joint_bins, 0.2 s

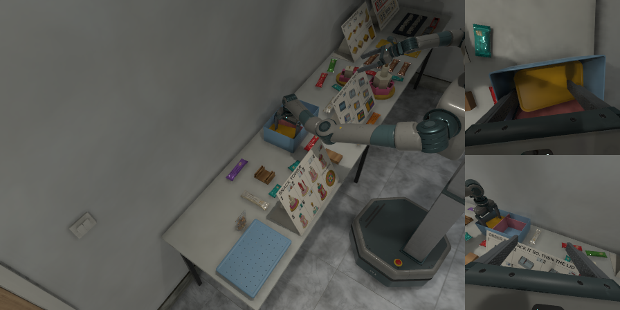R joints 68 67 -70 131 -136 54 51, 642 -263 377, 76 32 -57, 39 -92 0, 128. L joints 65 15 -64 42 -122 80 123, 798 218 85, 7 1 -100, 98 16 7, 128. Torso joints 807. Base. Camera -71 1330 1560, 51 -40 -76, -70 -71 -10

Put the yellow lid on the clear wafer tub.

128 128 128 128 128 128 128 255 128 126 128 123 128 126 125 254 128 128 128 128
